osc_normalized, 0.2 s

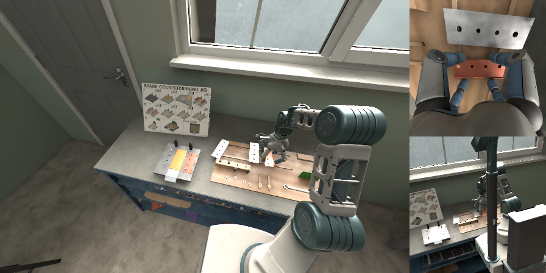R 571 -50 37, 0 -1 -100, 77 -64 0, 74, tips 0 -47 158, 47 0 158, 0 47 158, -47 0 158. Base. Camera 17 182 728, 65 16 -74, 24 -97 0

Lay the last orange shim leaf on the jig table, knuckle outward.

[0.001, 0.000, -0.009, 0.000, 0.000, 0.000, 0.08, 0.000, 0.000, 0.000, 0.000, 0.000, 0.000, 0.000, 0.000, 0.000, 0.000, 0.000, 0.000, 0.000, 0.000, 0.000]
